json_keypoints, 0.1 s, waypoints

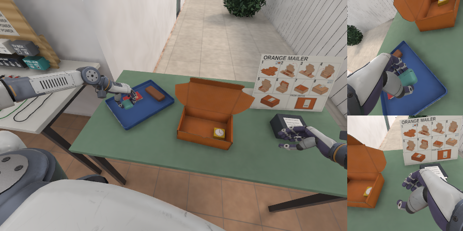R 530 -242 942, 4 64 -77, 100 -6 0, 39, tips 15 20 124, 21 74 125, 4 74 125, -12 75 122, -27 77 109. L 485 446 896, 0 0 -100, -82 57 0, 39, tips 16 -18 125, 21 -72 125, 4 -71 125, -12 -71 121, -28 -68 109. Base. Head 24 51. Camera 120 31 1410, 58 25 -77, 40 -92 0
{"right": {"points": [525.1, -318.5, 1034.5, 500.1, -239.7, 942.6, 559.2, -243.4, 942.4], "thumb": [15.0, 19.7, 123.9], "index": [20.9, 73.8, 125.4], "middle": [4.5, 74.1, 125.2], "ring": [-12.3, 75.1, 121.9], "little": [-27.4, 77.0, 108.9]}, "left": {"points": [485.6, 446.2, 1015.5, 461.4, 462.9, 895.5, 509.5, 429.3, 895.5], "thumb": [15.8, -17.8, 124.5], "index": [21.2, -71.6, 125.4], "middle": [4.0, -71.4, 125.3], "ring": [-12.4, -71.0, 121.5], "little": [-27.9, -68.3, 109.3]}, "base": [0.0, 0.0, 0.000], "head": [0.412, 0.882]}

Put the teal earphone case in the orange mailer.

{"right": {"points": [525.8, -318.8, 1033.8, 500.8, -240.0, 942.0, 560.0, -243.7, 941.8], "thumb": [15.2, 19.9, 124.1], "index": [20.9, 73.7, 125.6], "middle": [4.4, 74.0, 124.8], "ring": [-12.4, 76.6, 121.9], "little": [-27.5, 77.5, 108.9]}, "left": {"points": [483.4, 412.3, 1015.6, 464.0, 423.1, 895.6, 502.7, 401.2, 895.6], "thumb": [16.1, -38.6, 120.3], "index": [21.1, -60.2, 123.3], "middle": [4.6, -65.1, 124.0], "ring": [-12.7, -68.3, 121.3], "little": [-27.9, -68.1, 109.3]}, "base": [0.1, -0.2, 0.000], "head": [0.400, 0.884]}
